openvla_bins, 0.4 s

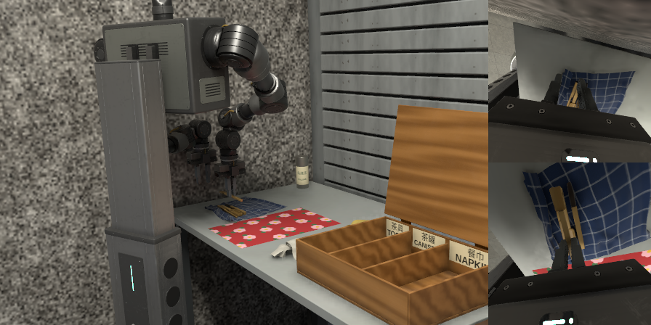R -49 118 2168, 5 98 21, 87 -15 47, 8. L -162 71 2264, 6 98 21, 87 -15 47, 30. Base. Camera 639, -6 -98 -21

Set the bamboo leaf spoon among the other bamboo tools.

128 141 132 128 128 128 1 128 128 128 128 128 128 70 128 128 128
